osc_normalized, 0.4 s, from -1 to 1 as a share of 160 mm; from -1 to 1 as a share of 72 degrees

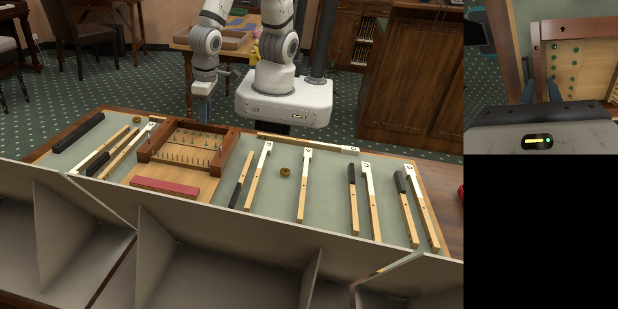R 392 -156 75, 0 0 -100, 100 5 0, 27. Base. Camera 1230 125 529, -81 -19 -55, -25 97 4

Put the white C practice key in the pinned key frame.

[0.258, 0.518, 0.047, 0.002, -0.001, 0.213, 0.51, 0.000, 0.000, 0.000]
